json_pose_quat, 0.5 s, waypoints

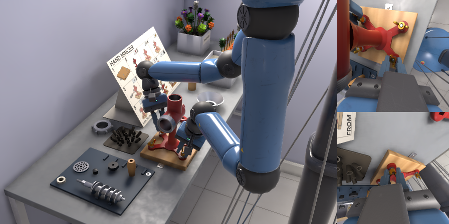R 463 -105 57, -40 23 -89, -74 -66 16, 20. L 329 -8 58, 33 -19 -93, -94 -4 -33, 20. Base. Camera -40 945 901, 34 -76 -55, -91 -42 1
{"right": {"position": [0.463, -0.105, 0.057], "rotation": [0.019, -0.879, 0.413, 0.237], "gripper": 0.020}, "left": {"position": [0.329, -0.008, 0.058], "rotation": [0.051, -0.696, 0.692, -0.186], "gripper": 0.020}, "base": [0.000, 0.000, 0.000]}

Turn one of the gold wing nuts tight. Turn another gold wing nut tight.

{"right": {"position": [0.462, -0.106, 0.079], "rotation": [0.059, -0.936, 0.257, 0.231]}, "left": {"position": [0.328, -0.009, 0.068], "rotation": [0.044, -0.721, 0.666, -0.186]}}
